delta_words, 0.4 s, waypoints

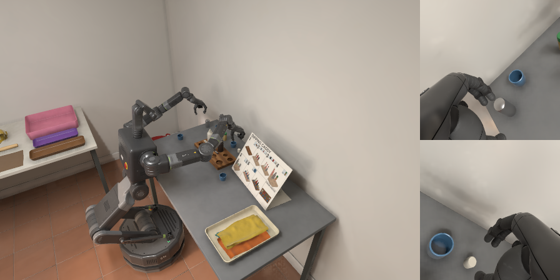R 172 1159 1636, -1 100 0, 91 1 42, 46, tips 15 16 124, 24 77 125, 7 78 125, -10 40 66, -21 39 59. L -107 1113 1951, 1 100 0, -94 1 -34, 53, tips 15 -13 124, 24 -81 125, 6 -81 125, -10 -40 66, -21 -39 60. Base. Camera 1281, -1 58 81, 100 2 0

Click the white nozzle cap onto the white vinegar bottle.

R right 18 down 74 near 7 cw 3 close 7t501503500i500498500m500498500r500500500l500500500 L right 0 open 1t500500500i500501500m500500500r500500500l500500500 B500500500
